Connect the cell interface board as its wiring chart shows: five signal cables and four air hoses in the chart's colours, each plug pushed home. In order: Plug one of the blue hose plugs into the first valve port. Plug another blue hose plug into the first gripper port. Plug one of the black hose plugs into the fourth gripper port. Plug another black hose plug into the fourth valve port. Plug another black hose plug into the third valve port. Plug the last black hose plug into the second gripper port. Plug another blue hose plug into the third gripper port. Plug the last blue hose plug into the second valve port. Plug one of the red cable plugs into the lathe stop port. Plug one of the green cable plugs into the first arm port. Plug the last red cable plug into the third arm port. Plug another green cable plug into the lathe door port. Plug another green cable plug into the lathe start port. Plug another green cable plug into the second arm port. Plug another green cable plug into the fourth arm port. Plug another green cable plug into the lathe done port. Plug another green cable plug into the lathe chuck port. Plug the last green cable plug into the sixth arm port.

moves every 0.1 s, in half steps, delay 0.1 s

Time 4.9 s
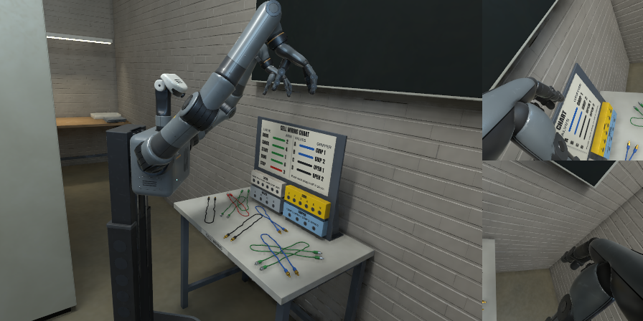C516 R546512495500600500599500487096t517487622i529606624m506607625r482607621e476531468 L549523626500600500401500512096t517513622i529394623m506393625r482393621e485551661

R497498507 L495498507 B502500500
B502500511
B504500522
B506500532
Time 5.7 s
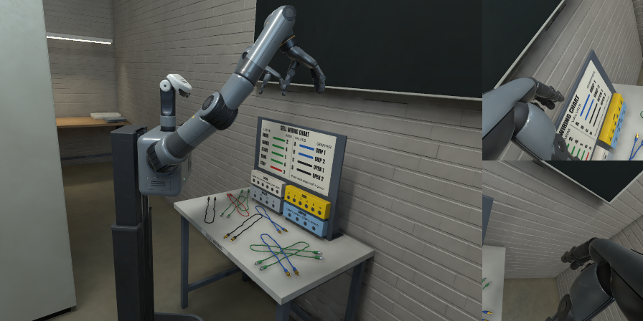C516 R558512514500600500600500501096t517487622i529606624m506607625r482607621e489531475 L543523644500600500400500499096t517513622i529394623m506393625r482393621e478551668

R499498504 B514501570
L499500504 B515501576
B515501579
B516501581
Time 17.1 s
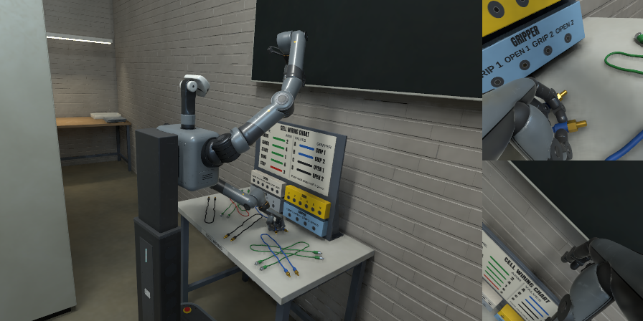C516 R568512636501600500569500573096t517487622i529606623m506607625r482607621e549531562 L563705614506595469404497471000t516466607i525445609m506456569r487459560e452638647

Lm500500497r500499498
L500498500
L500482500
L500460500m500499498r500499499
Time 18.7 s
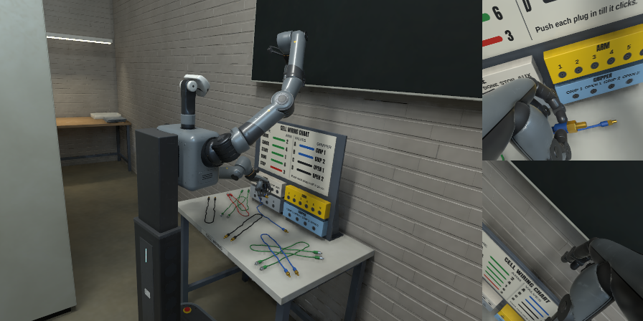C516 R567512636501600500569500573096t517487622i529606623m506607625r482607621e549531562 L544659628525593472433496426000t515466607i525445609m506455563r486458557e435640658

L448470553497446497500
L451478556497446497500
L454490557497446497500
L458498559497446497500
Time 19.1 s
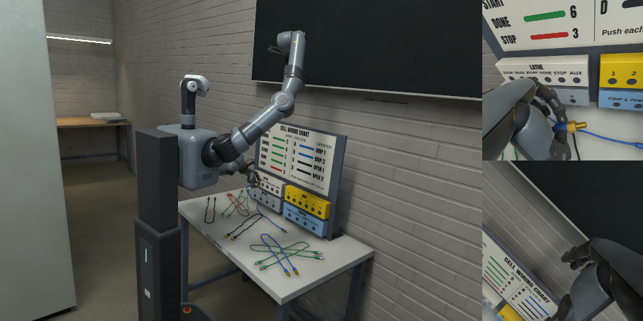C516 R568512636501600500569500573096t517487622i529606623m506607625r482607621e549531562 L533652640537591482467494406000t515466607i525445609m506455563r486458557e429644656

L463506563500446496500t507482490i499518486e488510487
L467516564500446496500e490508488
L470526568500446496500e491510484
L474534567500446496500e496510481
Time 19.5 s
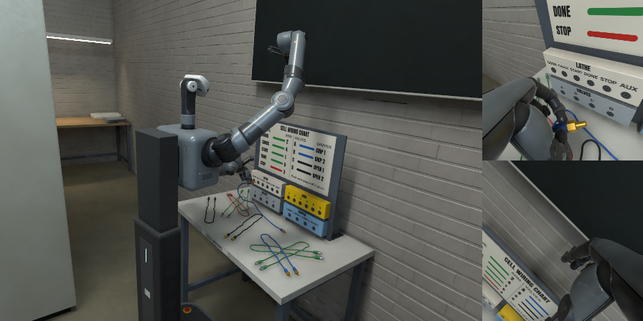C516 R568512636501600500569500573096t517487622i529606623m506607625r482607621e549531562 L525653654545589497506493400000t516466607i525445609m506455563r486458557e426647653

L477544571501446496500e500508483
L481550572501446496500e505508482
L485556573502446494500e511506483
L488562575502448494500e517504485
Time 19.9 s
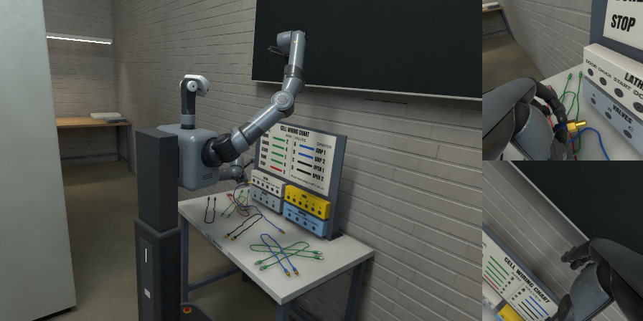C516 R568512636501600500569500573096t517487622i529606623m506607625r482607621e549531562 L520662670546588515545492411000t516466607i525445609m506455563r486458557e425649649

L494566571501454496500e521500489
L502568563501462496500e529496492
L511568549501474498500e530494494
L519566535503486499500e529494498
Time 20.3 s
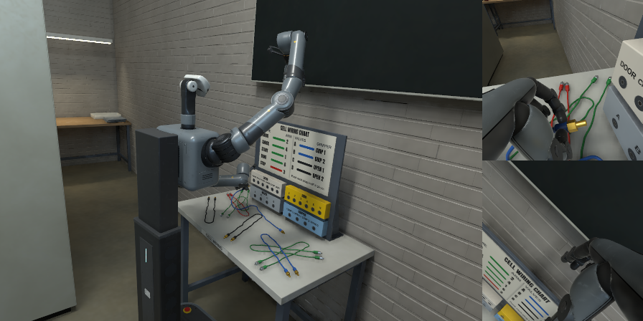C516 R568512636501600500569500573096t517487622i529606623m506607625r482607621e549531562 L518676686541586531573491432000t517466607i525445609m506455563r486458557e430649646

L524560526
L524558520500500500500
L524548516
L517536511
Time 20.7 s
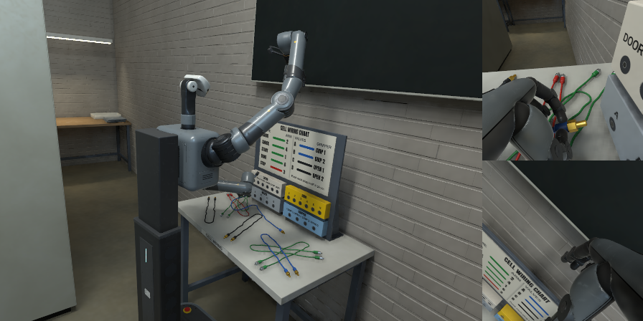C516 R568512636501600500569500573096t517487622i529606623m506607625r482607621e549531562 L523690693538586535577491437000t517466607i525445609m506455563r486458557e436647646

L511518504
Lt504480490i499519487
hold
L498500499
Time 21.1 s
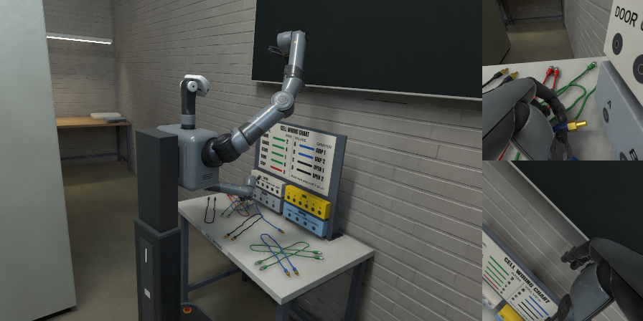C516 R568512636501600500569500573096t517487622i529606623m506607625r482607621e549531562 L525695694538586535577491437000t516466607i525445609m506455563r486458557e439646645

Lt504484492i499517489r500499499
Lt503488495i499513492m500499498r500499498
Lt503490496i499511494m500499499r500499499
hold
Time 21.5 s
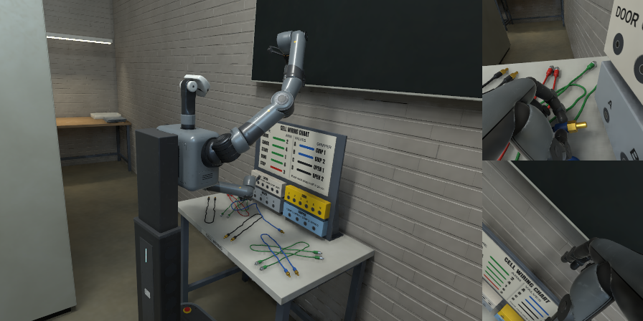C516 R568512636501600500569500573096t517487622i529606623m506607625r482607621e549531562 L525695694539586534577491437000t516466608i525445610m506455563r486457556e439646645

Li499511493m500500501
hold
hold
hold
L508504514501494498500
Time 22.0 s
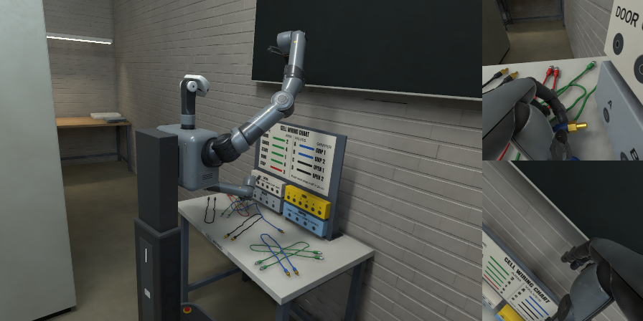C516 R568512636501600500569500573096t517487622i529606623m506607625r482607621e549531562 L525695694539586534577491437000t516466608i525445610m506455563r486456556e439646645

L516508525503490497500
L519506529503490497500
L518506526503492497500
L517502522
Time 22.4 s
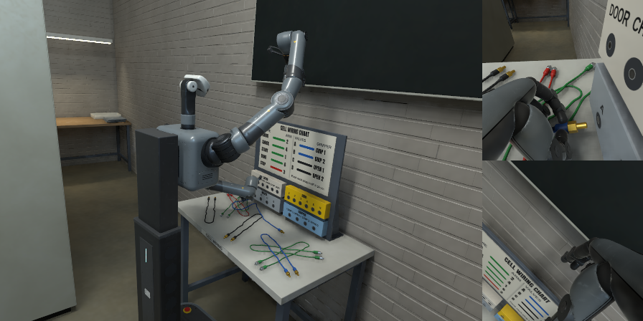C516 R568512636501600500569500573096t517487622i529606623m506607625r482607621e549531562 L528696699538584538580491441000t516466608i525445610m506455563r486456556e444644646

L516498515503498499500
L508494507502496494500
L506492502502494490500
L506490502502494490500t504488494i499513491r500501501
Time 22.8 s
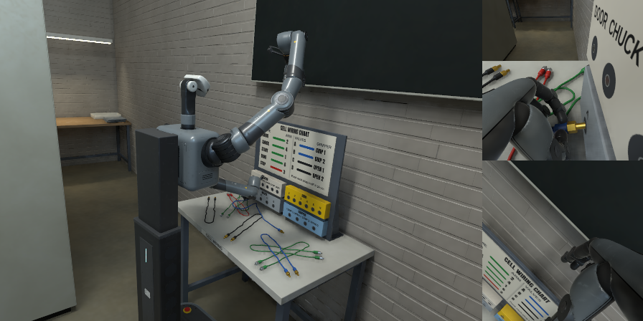C516 R567512636501600500569500573096t517487622i529606623m506607625r482607621e549531562 L530696702538583540582490444000t515466608i525445610m506455563r486456556e448641646

L506486502502494488500t505486493i499515490
L506484502504494489500t505484492i499516489
L504482501504494489500t506482490i499518487
Lt507479489i499520485
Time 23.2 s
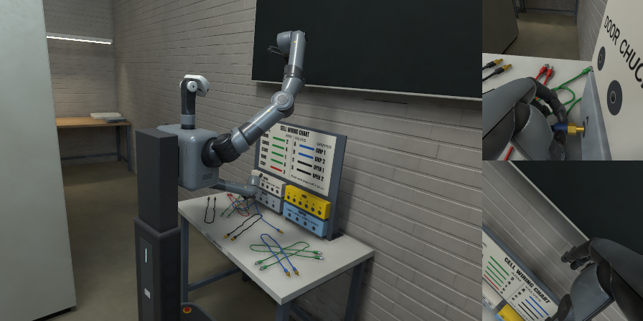C516 R568512636501600500569500573096t517487622i529606623m506607625r482607621e549531562 L531695702542580543584484447000t513466608i525445611m506455563r486457557e447642645

L504488501502498494500t507478488i498521484
Li498522483
Lt508478487
hold
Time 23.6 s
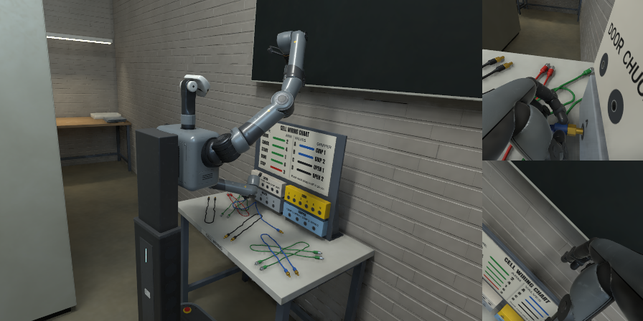C516 R568512636501600500569500573096t517487622i529606623m506607625r482607621e549531562 L531694703544578544584482449000t512465609i525445611m506455563r486457557e447642645

L509490504
L517488506
L521488506
L521488506
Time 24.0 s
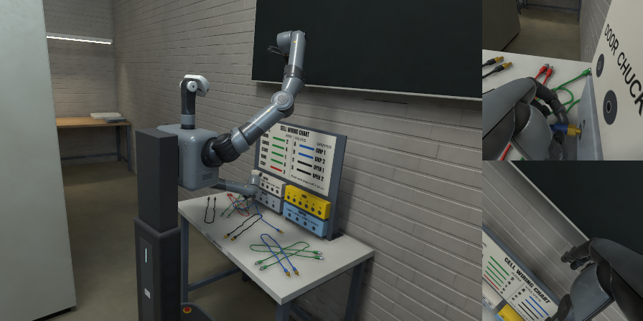C516 R567512636501600500569500573096t517487622i529606623m506607625r482607621e549531562 L532694703543578545584482449000t511464609i525445612m506455563r486457557e448642646

L523490507
L522492504
R505502498 L519490501t511479487i498523482
hold
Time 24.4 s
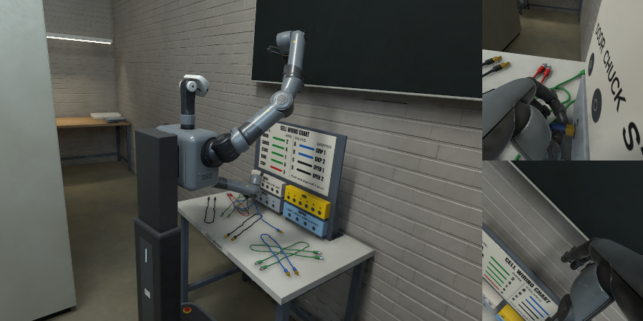C516 R567512636501600500569500573096t517487622i529606623m506607625r482607621e549531562 L533694704543578545585482450000t509463608i525445612m506455563r486457557e451640645

L517490500
hold
hold
L511492498
L505494498
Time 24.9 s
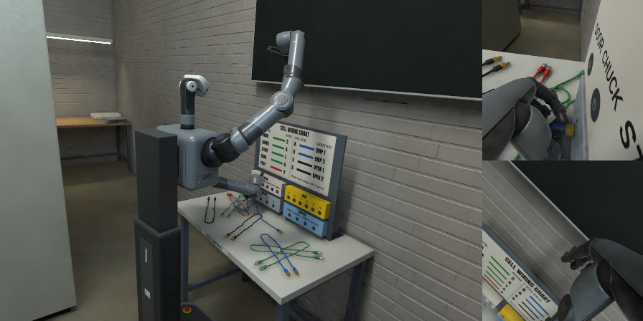C516 R567512636501600500569500573096t517487622i529606623m506607625r482607621e549531562 L533694704543578545585482450000t510463608i525445612m506455563r486457557e451640645

L501496496e486504508
R503500499 L496496494
hold
hold
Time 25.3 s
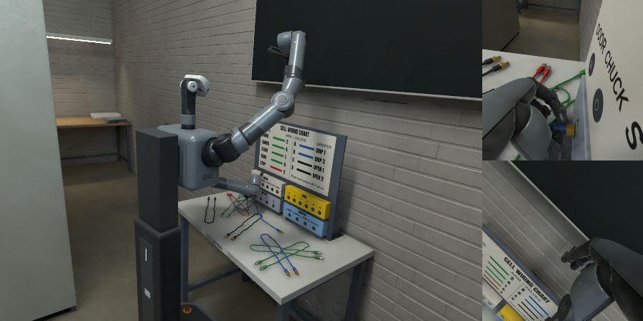C516 R568512636500600500569500572096t517487622i529606623m506607625r482607621e549531562 L533694704544578545584482449000t510463609i525446612m506455563r486457557e449641647

R494498498 L498496495
hold
Li498522483
Lt509484491i499516488m500501503r500501502
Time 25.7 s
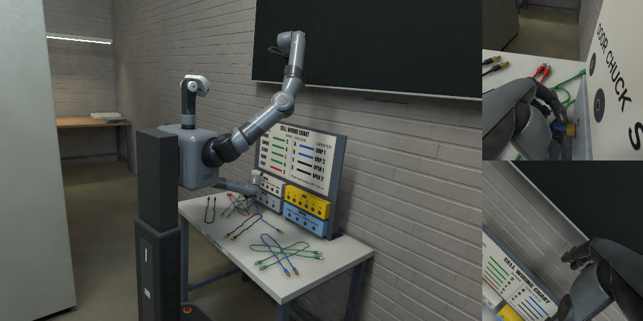C516 R568512637501600500569500572096t517487622i529606623m506607625r482607621e549531562 L533694704544578545584482449000t510464609i524446612m506455563r486457557e449641647

Lt506496496i500501495m500500506r500502506
Lt506506500i501491498m500502508r500501506
Lt506508500i501490498m500500506r500501506
R500498496 L499498497t505507499i501492497m500500505r500500508
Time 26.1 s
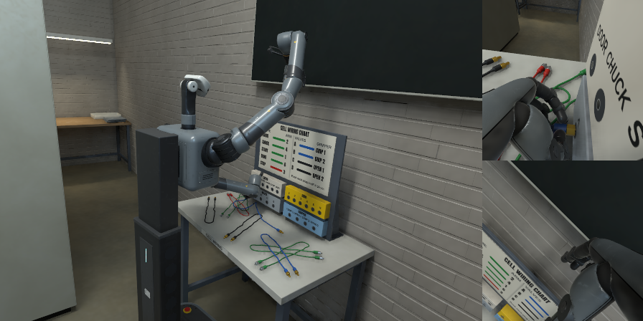C516 R568512636501600500569500573096t517487622i529606623m506607625r482607621e549531562 L533693704544578545584482449001t515466608i525441610m506456570r487459562e449641646

L498504499t502503499i500497499m500500504r500500508
Lr500499506
Li500501501
Li500501500
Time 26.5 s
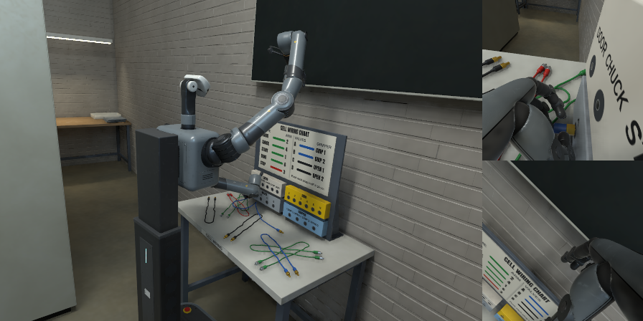C516 R568512636501600500569500573096t517487622i529606623m506607625r482607621e549531562 L533693704544578545584482449009t518471608i526436609m506456575r487460569e449641646

L496502500r500499501
L496500500r500499500
L496498500
R499500502 L493488497r500499500
